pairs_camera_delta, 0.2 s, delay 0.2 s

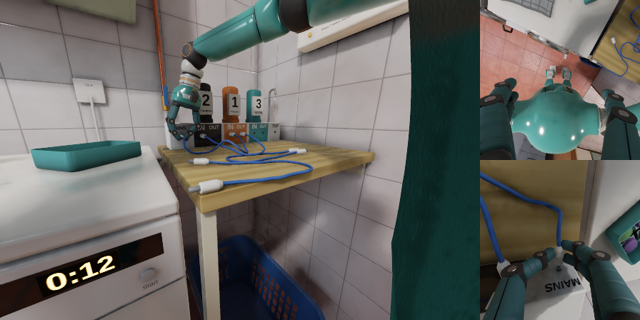R -187 -79 510, -24 95 19, -79 -8 -60, 8, tips 0 -15 145, 12 9 147, -12 10 146. L -165 -311 -38, 0 97 24, 60 -19 78, 126, tips 0 75 145, 12 -74 147, -12 -74 147. Base. Camera 948, 0 -97 -24

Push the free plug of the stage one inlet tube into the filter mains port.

R: position x=-4 y=-2 z=+7 rotation rx=+0.5 ry=+0.0 rz=+0.0 grip=-8 thumb thumb_x=+0 thumb_y=+28 thumb_z=-15 index index_x=+0 index_y=-25 index_z=-14 middle middle_x=+0 middle_y=-22 middle_z=-11 | L: position x=+0 y=+0 z=+0
